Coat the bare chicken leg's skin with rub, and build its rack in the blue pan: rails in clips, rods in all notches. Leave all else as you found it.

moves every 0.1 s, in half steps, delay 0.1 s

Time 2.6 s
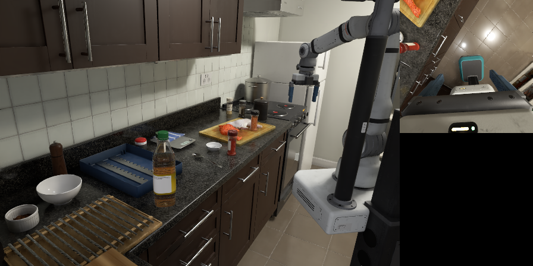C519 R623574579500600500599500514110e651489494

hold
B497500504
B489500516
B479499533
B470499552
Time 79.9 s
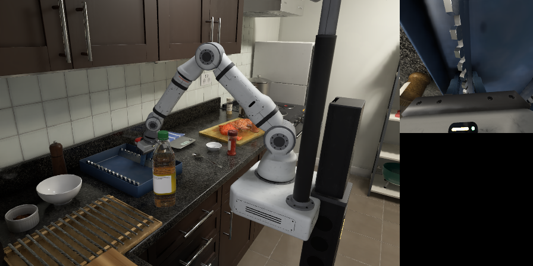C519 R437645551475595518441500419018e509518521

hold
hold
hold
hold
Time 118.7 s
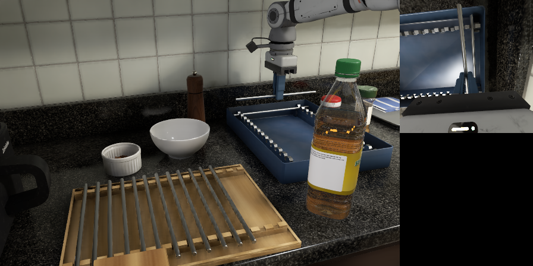C522 R555574493500600500477500597007e604502415

hold
hold
hold
hold
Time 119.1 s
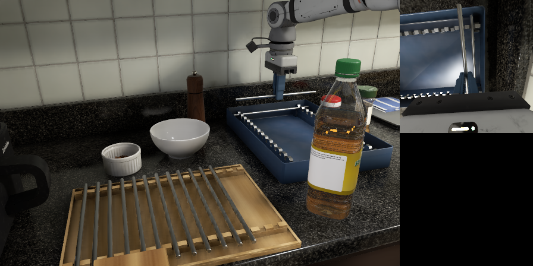C522 R555574493500600500477500597007e604502415

hold
hold
hold
hold
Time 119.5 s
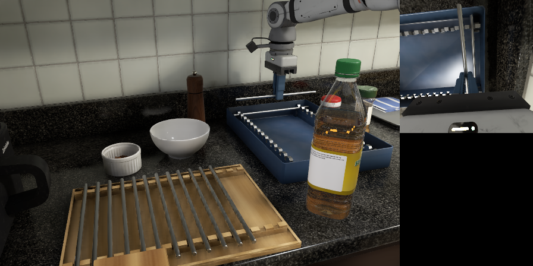C522 R555574493500600500477500597007e604502415

hold
hold
hold
hold
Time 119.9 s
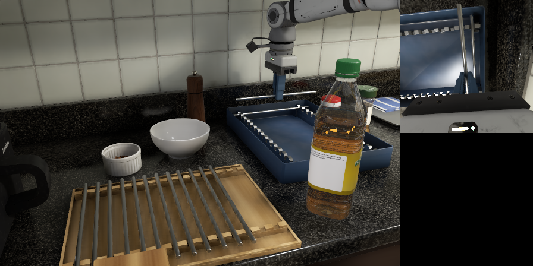C522 R555574493500600500477500597007e604502415

hold
hold
hold
hold
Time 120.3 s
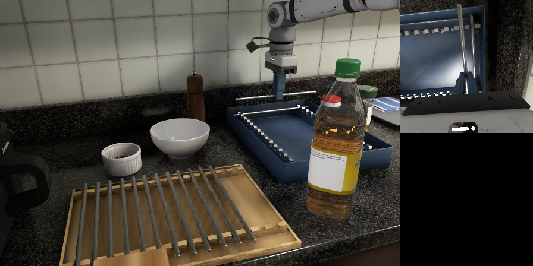C522 R555574493500600500477500597007e604502415

hold
hold
hold
hold
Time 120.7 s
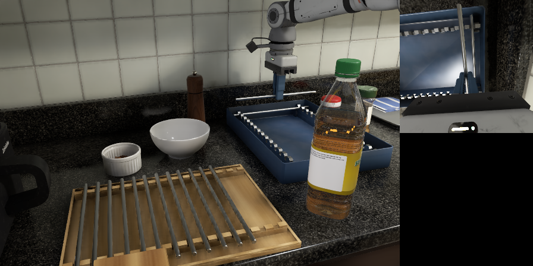C522 R555574493500600500477500597007e604502415

hold
hold
hold
hold
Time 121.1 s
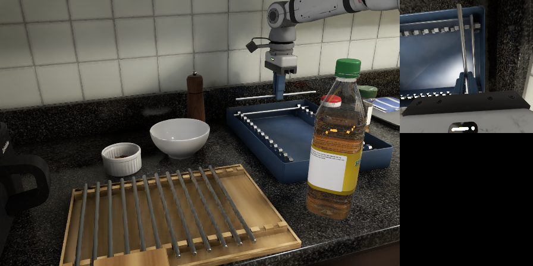C522 R555574493500600500477500597007e604502415

hold
hold
hold
hold
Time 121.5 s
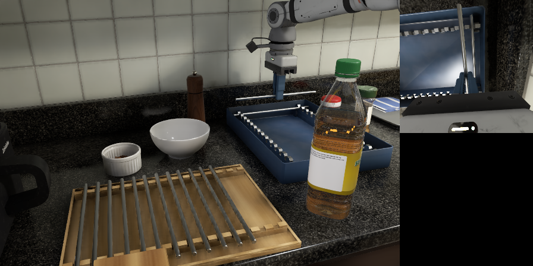C522 R555574493500600500477500597007e604502415

hold
hold
hold
hold
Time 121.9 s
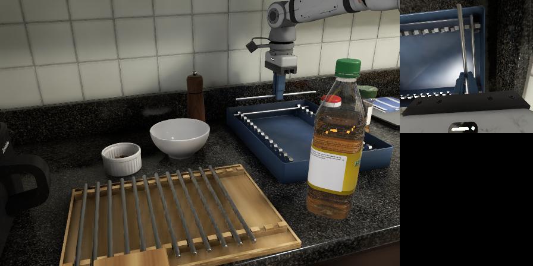C522 R555574493500600500477500597007e604502415

hold
hold
hold
hold
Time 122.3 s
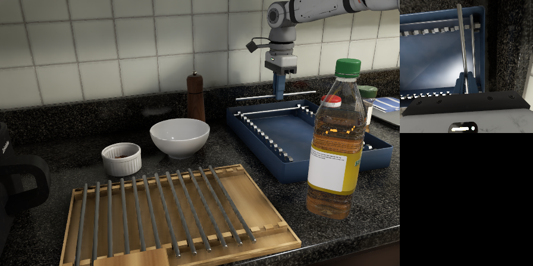C522 R555574493500600500477500597007e604502415

hold
hold
hold
hold
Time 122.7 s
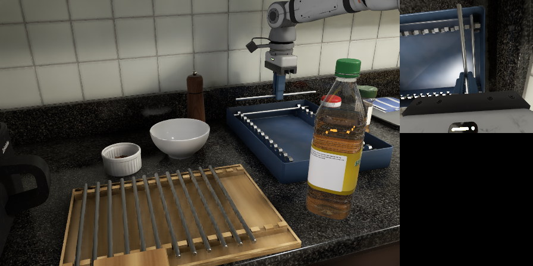C522 R555574493500600500477500597007e604502415

hold
hold
hold
hold
